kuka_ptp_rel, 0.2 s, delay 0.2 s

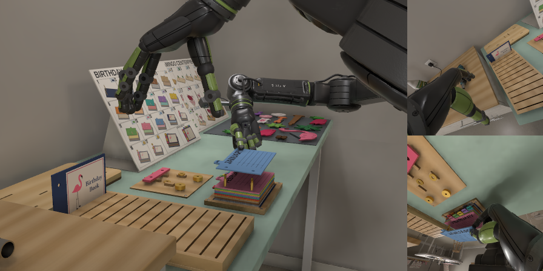R joints 61 55 -59 78 -60 96 -77, 454 -224 63, -24 96 -12, -15 -16 -98, 0, tips 15 41 124, 16 53 125, 6 46 63, -10 43 56, -22 42 51. L joints 113 60 -83 116 82 -88 56, 457 239 240, 0 0 -100, -100 0 0, 96, tips 15 12 123, 21 -106 124, 4 -106 125, -13 -107 122, -28 -104 102. Torso joints 334. Base. Camera 261 763 331, 27 -93 -23, -96 -29 2

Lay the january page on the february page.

R: PTP_REL {A1 -0.84, A2 -0.34, A3 -0.23, A4 -0.61, A5 -0.45, A6 -0.60, A7 -1.00}
